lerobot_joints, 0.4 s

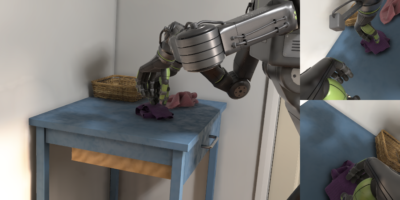R joints 8 21 -20 126 -2 -107 54, 393 -222 863, -10 6 -99, 84 -53 -11, 31, tips 15 24 124, 21 69 125, 4 70 126, -13 70 122, -27 72 109. L joints 67 29 -85 117 47 -63 39, 402 -26 926, 1 0 -100, -62 78 -1, 42, tips 15 -18 124, 21 -75 125, 4 -76 125, -12 -76 122, -27 -78 109. Torso joints 462. Base. Camera 380 1220 1174, 3 -98 -21, -100 -4 6
{"right_j1.pos": 7.5, "right_j2.pos": 21.3, "right_j3.pos": -20.4, "right_j4.pos": 125.9, "right_j5.pos": -2.2, "right_j6.pos": -107.1, "right_j7.pos": 53.8, "right_grip.pos": 32, "right_thumb_x.pos": 15.4, "right_thumb_y.pos": 23.9, "right_thumb_z.pos": 124.3, "right_index_x.pos": 20.8, "right_index_y.pos": 69.3, "right_index_z.pos": 125.2, "right_middle_x.pos": 4.0, "right_middle_y.pos": 69.7, "right_middle_z.pos": 125.6, "right_ring_x.pos": -12.7, "right_ring_y.pos": 70.2, "right_ring_z.pos": 121.8, "right_little_x.pos": -27.4, "right_little_y.pos": 71.8, "right_little_z.pos": 109.0, "left_j1.pos": 67.2, "left_j2.pos": 29.3, "left_j3.pos": -84.6, "left_j4.pos": 116.6, "left_j5.pos": 46.8, "left_j6.pos": -63.0, "left_j7.pos": 38.8, "left_grip.pos": 44, "left_thumb_x.pos": 14.8, "left_thumb_y.pos": -18.1, "left_thumb_z.pos": 124.4, "left_index_x.pos": 21.0, "left_index_y.pos": -75.2, "left_index_z.pos": 125.2, "left_middle_x.pos": 4.0, "left_middle_y.pos": -75.5, "left_middle_z.pos": 125.1, "left_ring_x.pos": -12.2, "left_ring_y.pos": -75.7, "left_ring_z.pos": 121.9, "left_little_x.pos": -27.5, "left_little_y.pos": -77.5, "left_little_z.pos": 109.4, "t1.pos": 461.9, "forward.pos": 0.0, "left.pos": 0.0, "turn_left.pos": 0.0}

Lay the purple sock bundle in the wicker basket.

{"right_j1.pos": 8.4, "right_j2.pos": 20.2, "right_j3.pos": -21.5, "right_j4.pos": 131.2, "right_j5.pos": -3.3, "right_j6.pos": -113.6, "right_j7.pos": 53.8, "right_grip.pos": 73, "right_thumb_x.pos": 15.3, "right_thumb_y.pos": 3.9, "right_thumb_z.pos": 124.3, "right_index_x.pos": 20.8, "right_index_y.pos": 89.6, "right_index_z.pos": 125.2, "right_middle_x.pos": 4.0, "right_middle_y.pos": 88.8, "right_middle_z.pos": 125.6, "right_ring_x.pos": -12.8, "right_ring_y.pos": 89.0, "right_ring_z.pos": 121.6, "right_little_x.pos": -27.4, "right_little_y.pos": 91.5, "right_little_z.pos": 108.1, "left_j1.pos": 67.2, "left_j2.pos": 29.3, "left_j3.pos": -84.6, "left_j4.pos": 116.6, "left_j5.pos": 46.8, "left_j6.pos": -63.0, "left_j7.pos": 38.8, "left_grip.pos": 44, "left_thumb_x.pos": 14.9, "left_thumb_y.pos": -17.9, "left_thumb_z.pos": 124.4, "left_index_x.pos": 21.0, "left_index_y.pos": -75.2, "left_index_z.pos": 125.1, "left_middle_x.pos": 4.1, "left_middle_y.pos": -75.5, "left_middle_z.pos": 125.1, "left_ring_x.pos": -12.2, "left_ring_y.pos": -75.7, "left_ring_z.pos": 121.8, "left_little_x.pos": -27.4, "left_little_y.pos": -77.7, "left_little_z.pos": 109.4, "t1.pos": 461.9, "forward.pos": -0.1, "left.pos": -0.1, "turn_left.pos": 0.0}
